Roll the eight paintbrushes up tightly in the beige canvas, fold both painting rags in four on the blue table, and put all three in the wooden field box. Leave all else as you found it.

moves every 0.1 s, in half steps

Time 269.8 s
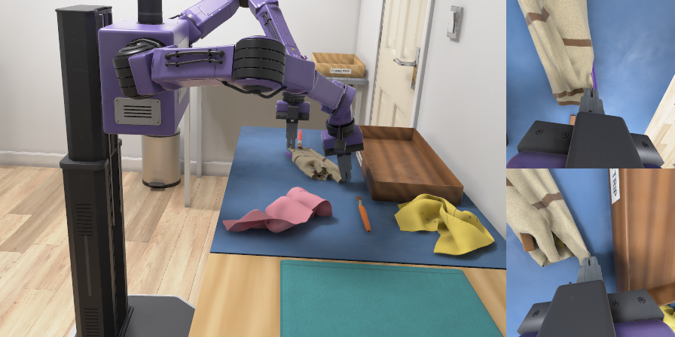C519 R563615574521596519598478500002e503534500 L531613628499600490400500508002e494505687

hold
hold
hold
hold
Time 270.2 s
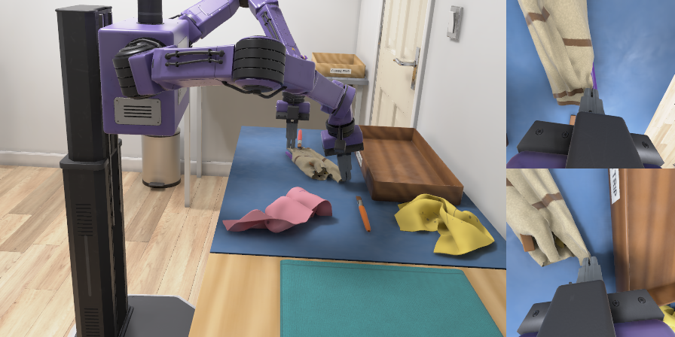C519 R563615574521596519598478500002e503534500 L531613628499600490400500508002e494505687

hold
hold
hold
hold
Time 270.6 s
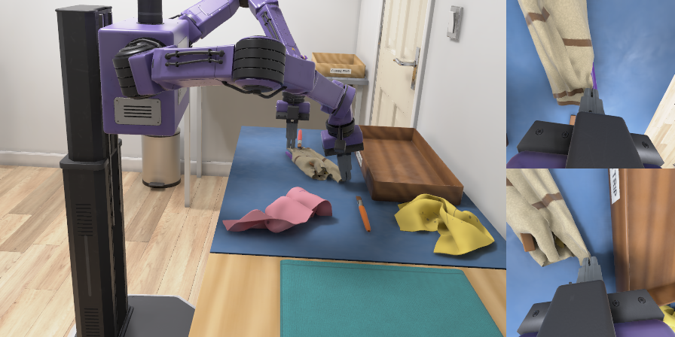C519 R563615574521596519598478500002e503534500 L531613628499600490400500508002e494505687

hold
hold
hold
hold
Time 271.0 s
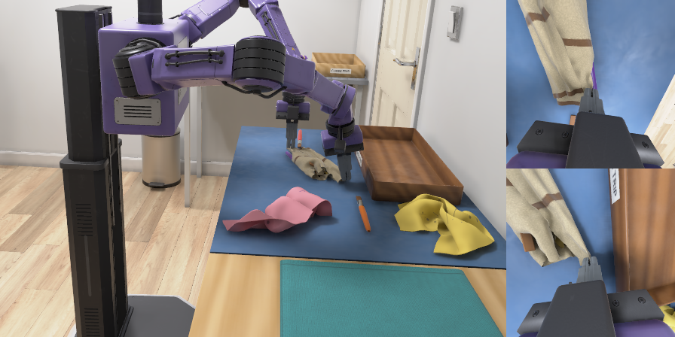C519 R563615574521596519598478500002e503534500 L531613628499600490400500508002e494505687

hold
hold
hold
hold
hold
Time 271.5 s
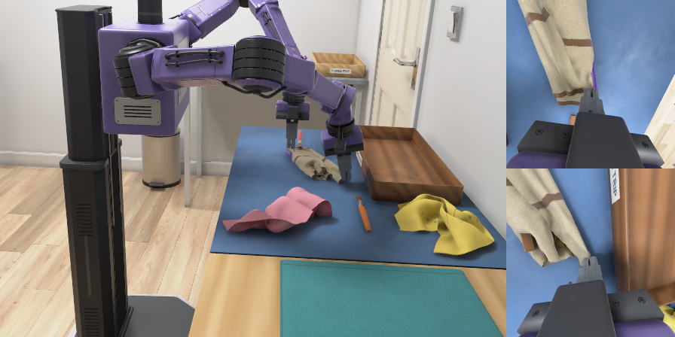C519 R563615574521596519598478500002e503534500 L531613628499600490400500508002e494505687

L500500500500500500510
L500504500500500500508
L500506500500500500508
R498494501501500502500 L500506500
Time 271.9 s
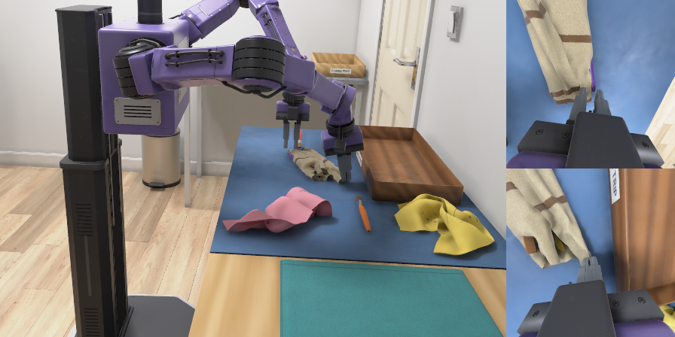C519 R563615574521596519598478500002e503534500 L531614628499600490400500508020e494505687

R497486503503498500500 L500502500499500498504
R493472504504494502500 L497490500497498497500
R490464506505492503500 L496478498496496493504
R487456506507492505500 L493462495497492487500
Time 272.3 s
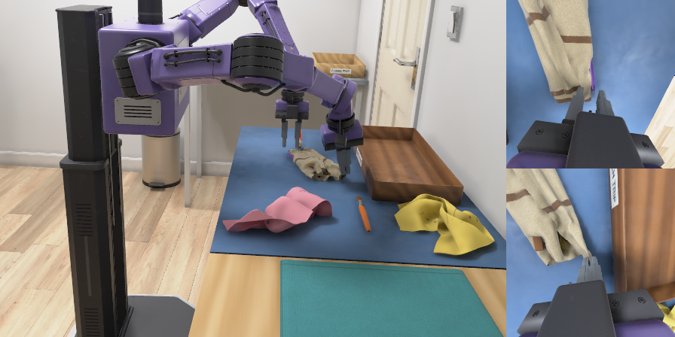C519 R561610575519596522598480502002e502533499 L530612628502599489400503507026e493504688

R485454507508492506500 L491450489496490483504
R485452507507492505500 L491446484496486480500
R485452507507490505500 L490448479494486478504
R488452508507490505500 L492456478494486478500
